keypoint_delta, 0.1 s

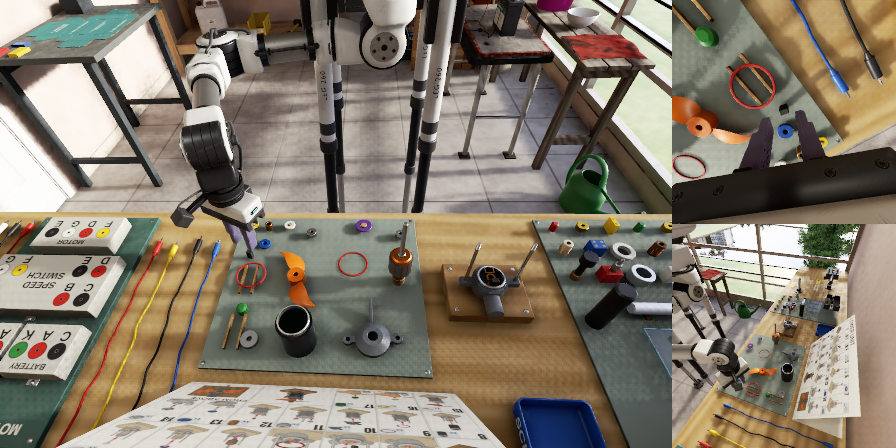R -214 523 442, 0 100 0, -88 0 48, 28. Base. Camera 582, -4 74 67, 100 6 0

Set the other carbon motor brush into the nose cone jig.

R500503500501500501499500499 B500500500
